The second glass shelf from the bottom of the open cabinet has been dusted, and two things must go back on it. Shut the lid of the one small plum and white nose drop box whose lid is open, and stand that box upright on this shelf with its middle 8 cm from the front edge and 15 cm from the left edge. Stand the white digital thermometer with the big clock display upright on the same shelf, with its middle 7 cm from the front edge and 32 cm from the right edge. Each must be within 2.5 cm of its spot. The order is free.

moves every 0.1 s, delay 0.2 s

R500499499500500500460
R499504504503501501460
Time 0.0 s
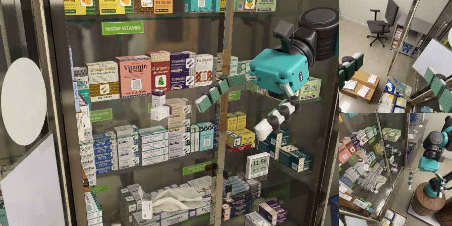C519 R520542364427547450442495581116

R497511510508502503460
R494520519514504505460
R491529527520505506460
R489534533525506505460
R488537536527506503460
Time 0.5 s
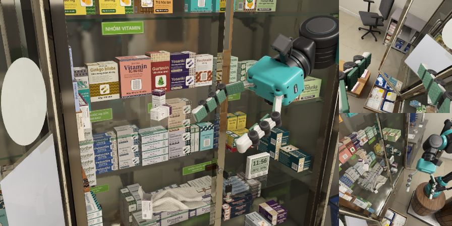C519 R517551372422550463446476581080

R488539537529505502460
R489539537530504500463
R489539537530504498500
R489539537529503497500
R489539537530501495500
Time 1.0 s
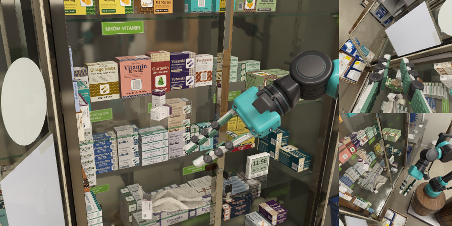C519 R511572392419558498453436561014

R489538537530500492500
R489538537530500490500
R490539537530499489500
R490539537529498487500
R490538537528498485500
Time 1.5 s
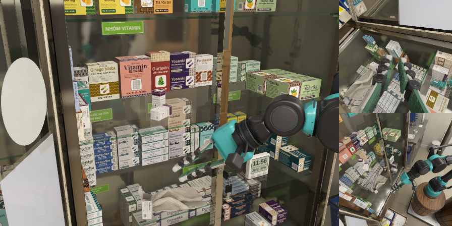C519 R505594412427561530442421520014

R490538537526500484500
R490539537525501484500
R490539537524502484500
R491538536523503483500
R491538536522505482500
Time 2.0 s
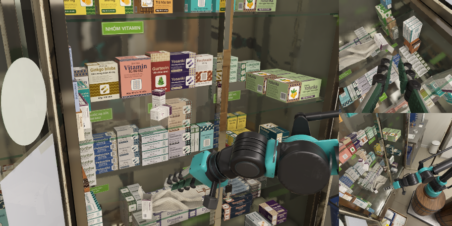C519 R500615432443558558422440485014

R491538537521507482500
R491537535519508483500
R492534532517509483500
R494527526514509486500
R496519518509507490500
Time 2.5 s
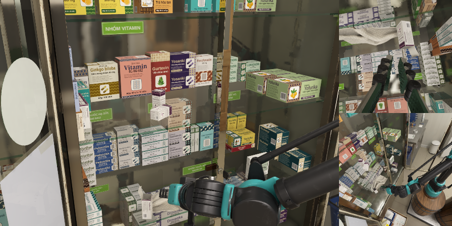C519 R495636452468546583406475478014

R499511510505504494500
hold
R501499500500501499500
hold
hold
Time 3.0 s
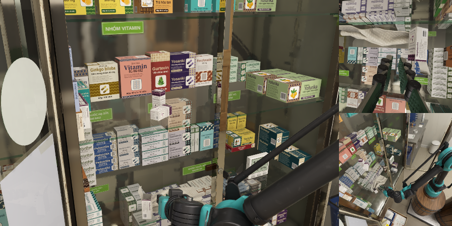C519 R494642457478540589403486482014

R499501503502500500500
R498503509505500501500
R497507516509500503500
R496510522513500504500
R495511526515500504500
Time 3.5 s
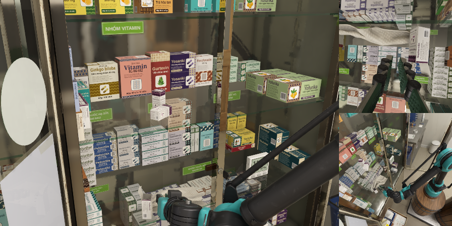C519 R493643461478533592403486482014

R495512527516500504500
R495514525514500503500
R496517521512501503500
R497518513508501502500
R498518504
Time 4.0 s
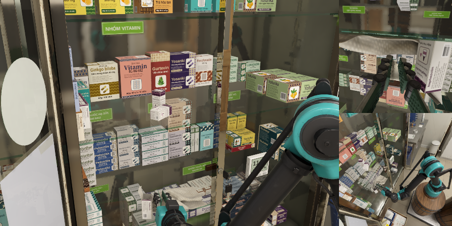C519 R490652474476506597404485478014

R500513500
R501509499
R501506500
R501505500
R501505500
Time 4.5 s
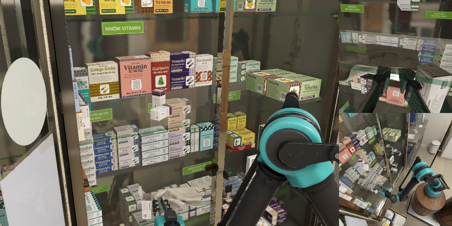C519 R489659475477503597404486477013

hold
hold
hold
R496504498499498500540
R492504497500496498540
R490504496500495497540
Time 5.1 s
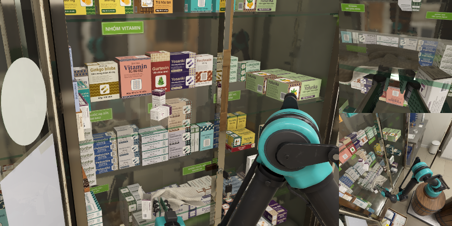C519 R490659475477503597403487477013

R490504496499495498540
R490504497499495499540
R490504497499495500540
R491504498499495501540
R491504498499496501538
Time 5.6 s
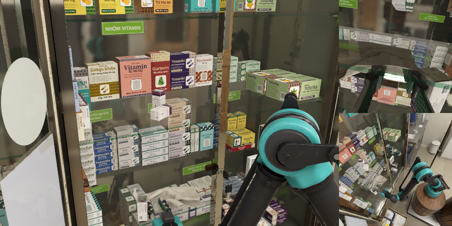C519 R485659474469503595405493469043

R492504499499497501500
R492504500
R495504500
hold
hold
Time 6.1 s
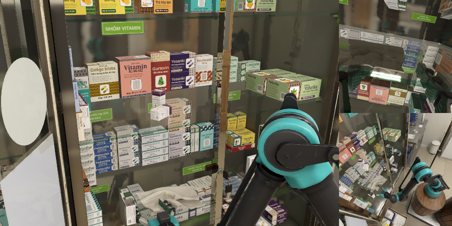C519 R480659473464503593407496464088

hold
hold
R502495501
R506486499497499504500
R510476489492500502500
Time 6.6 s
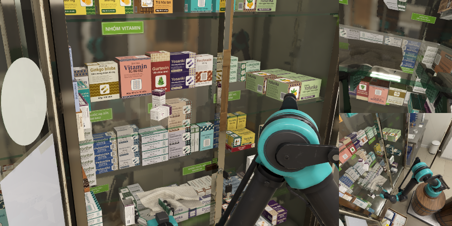C519 R480659473464503593407496464088

R513470477487500500500
R514468468483500498500
R512469465481501497500
R501473462480502499500
R485477460480503502500
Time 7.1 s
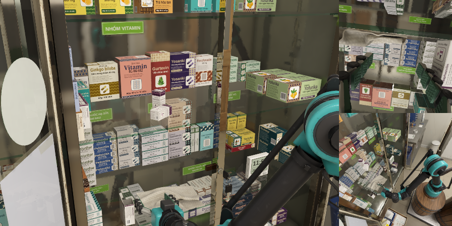C519 R485646463465524591406489467088

R474481462482505504500
R468485467484506505500
R472490475488505504500
R479493483493503503500
R489496491496501502500
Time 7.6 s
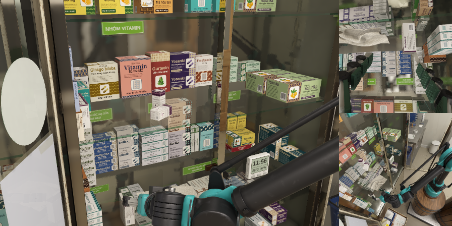C519 R475636443471552580405475481088

hold
R500498500
hold
hold
R501499500
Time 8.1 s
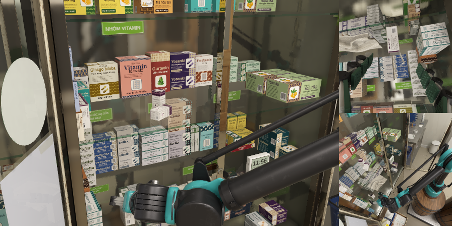C519 R470634440471555578405473484088

hold
R502498500
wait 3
R499495505499497503482
R497492512498493507500
R495490519496488511500
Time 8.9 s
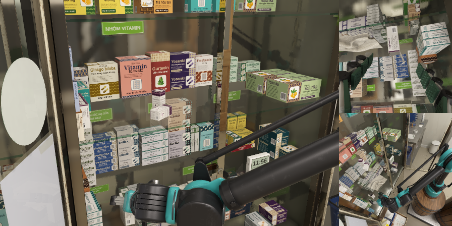C519 R470634440470555578405472484088

R493492523494484514500
R494501524493484514500
R496510522493486511500
R503515515496491507500
R510516509
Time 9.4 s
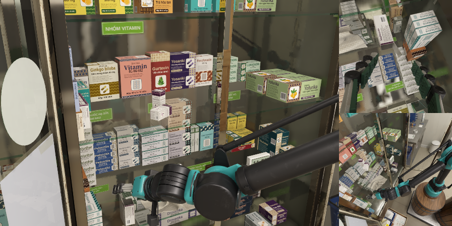C519 R467633451442553562419451467070

R513511506
R513505506
R513503505
R512504505
R509506504
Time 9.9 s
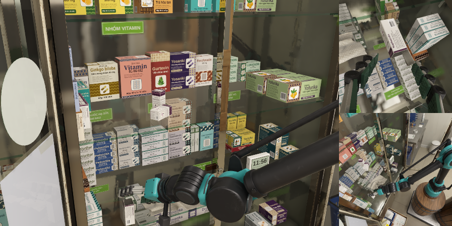C519 R472639456437552558423447464070

R507507503
R505507501
R503507500
R501506500
R500503500
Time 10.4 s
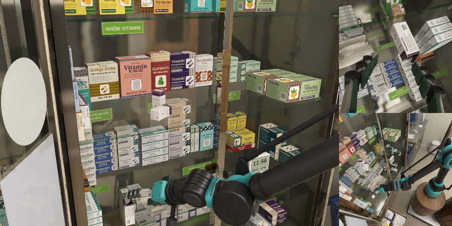C519 R476643458437552558423447464070

R498494498501500499500
R496486497502500496500
R494487496506501492500
R492491496510501488500
R490494496511501486500
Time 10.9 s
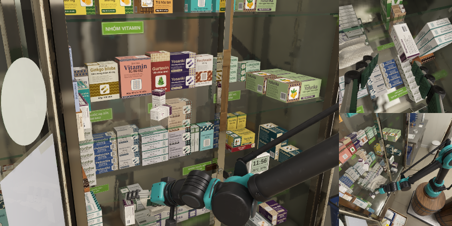C519 R475642457439553559421451463070

R490494496510501486500
R491494495510501485500
R491495495509501485500
R491498495508501485500
R492504496506500486500
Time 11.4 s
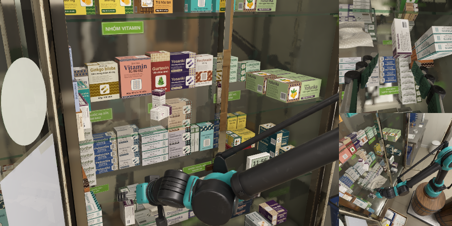C519 R469639455455555570411482457070

R496514498504500491500
R499520499
R501521500
R501517500
R501509500
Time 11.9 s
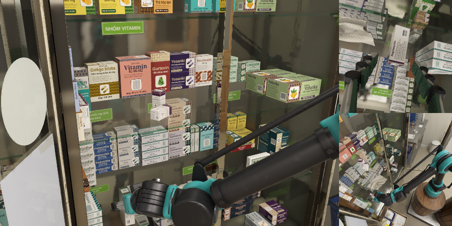C519 R466646454465556575410500457070

hold
hold
hold
hold
R501499499500500500460
R501499499500500500460
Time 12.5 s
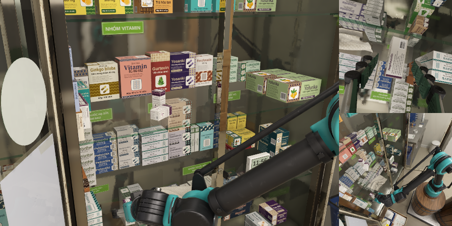C519 R466650454465556575410500457070

R501498500500500500460
hold
R501498500500500500462
hold
hold
hold
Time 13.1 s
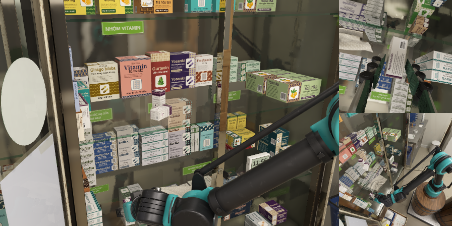C519 R466649454465556575410500457030

hold
R501493499500500500495
R501486499
R502484500
R501486500
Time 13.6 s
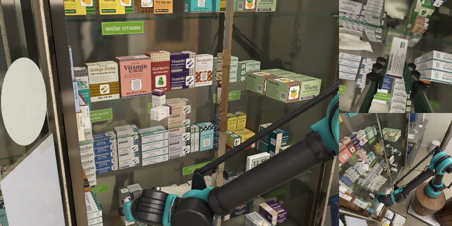C519 R466648454465557575410500457028

R501491500
hold
hold
hold
R503490494500499501500
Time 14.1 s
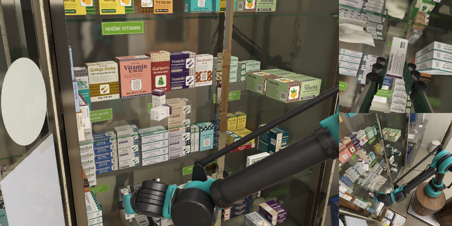C519 R466644454465557575410500457028

R506481487500498500500
R510470480500497500500
R512461476500496500500
R513453475500496501500
R512449478501496501500
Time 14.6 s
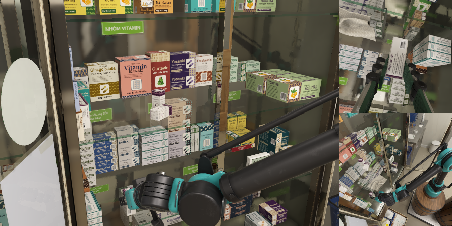C519 R470632446462557573411500453028

R510447481501497500500
R508446484501497500500
R506444488
R504443492501498501500
R502443495
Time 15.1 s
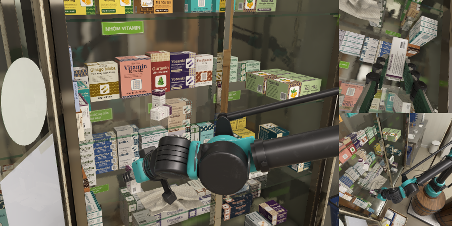C519 R474604436458557571414500449028

R501442498501499500500
R499443502
R497447509501499500500
R491457521501498501500
R485468532501497501500
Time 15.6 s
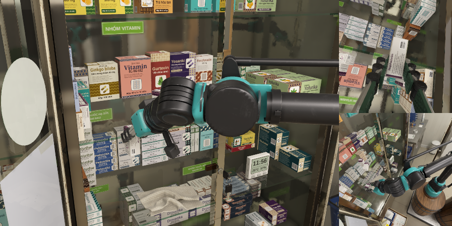C519 R474574436457558569415501447028

R481482539501496501500
R480493541501496501500
R480499541501496501500
R482502538501497501500
R487507528501498501500
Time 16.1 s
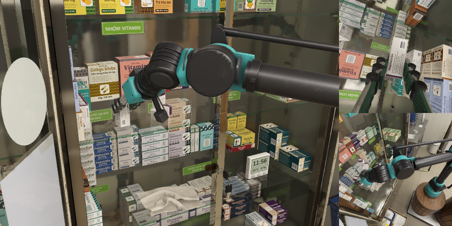C519 R464566456452557566419500441028

R492512517
R497512508
R499510503
R500505501
hold
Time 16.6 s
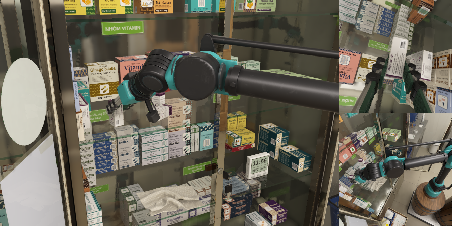C519 R460572465450556566420500440028

hold
R501500500500500500540
R501500500500500500540
R501500500500500500540
R501500500500500500540
R501500500500500500540
R501498500500500500540
R501498500500500500540
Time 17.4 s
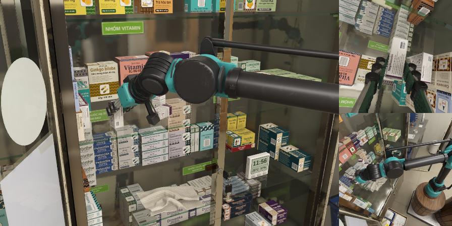C519 R460572465450556566420500440039

R501498500500500500540
R501499499500500500540
R501499499500500500540
R501498499500500500540
R501498500
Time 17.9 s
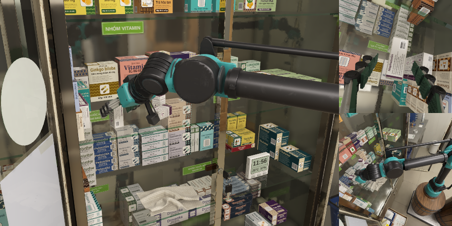C519 R460572465450556566420500440081

hold
hold
hold
hold
R505497495
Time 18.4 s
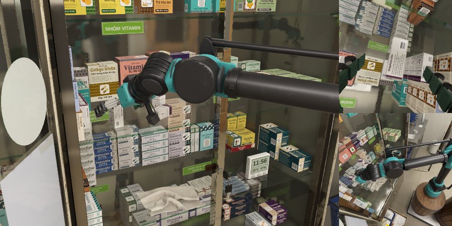C519 R460572465450556566420500440116

R510495488
R520494481
R531495476
R541500479499501500500
R549508488499502500500
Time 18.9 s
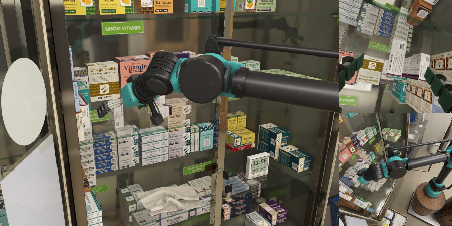C519 R466571459450556566420500440116

R553514495499503500500
R554516496499503500500
R554516496499503500500
R554516497499503500500
R553517499499503499500
